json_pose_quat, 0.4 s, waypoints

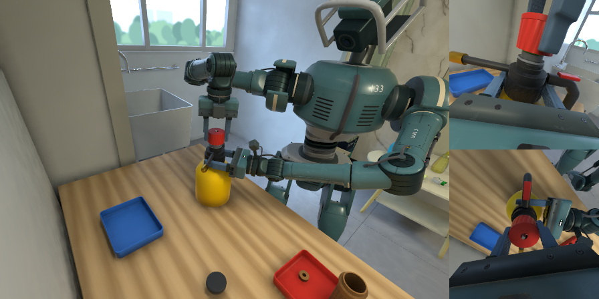R 299 -358 243, 1 0 -100, -39 92 0, 51. L 300 -370 166, 9 -100 0, -100 -9 0, 67. Base. Camera 851 -161 534, -83 -25 -50, -33 94 7
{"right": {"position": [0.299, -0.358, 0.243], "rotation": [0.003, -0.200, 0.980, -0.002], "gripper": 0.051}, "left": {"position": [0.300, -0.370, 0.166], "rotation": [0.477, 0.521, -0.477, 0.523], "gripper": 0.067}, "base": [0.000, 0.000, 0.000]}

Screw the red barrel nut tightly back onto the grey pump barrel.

{"right": {"position": [0.299, -0.358, 0.235], "gripper": 0.041}, "left": {"position": [0.301, -0.370, 0.167], "rotation": [0.478, 0.520, -0.478, 0.522], "gripper": 0.058}}
